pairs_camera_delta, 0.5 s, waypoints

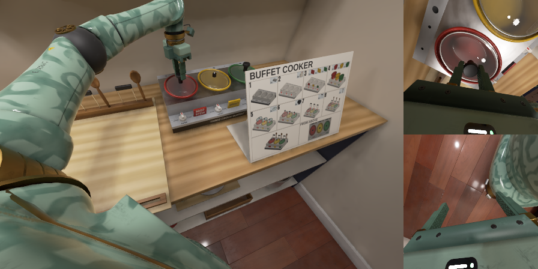R 276 767 533, -13 79 60, -87 -38 32, 110. L -90 -248 600, 1 64 77, 66 58 -49, 31. Base. Head 30 50. Camera 1308, 0 -64 -77

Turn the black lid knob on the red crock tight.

R: position x=+0 y=+0 z=+0 | L: position x=-2 y=+4 z=+4 rotation rx=+0.4 ry=+40.2 rz=+49.4 grip=-9 | base forward=+0 left=+0 turn_left=+0.0
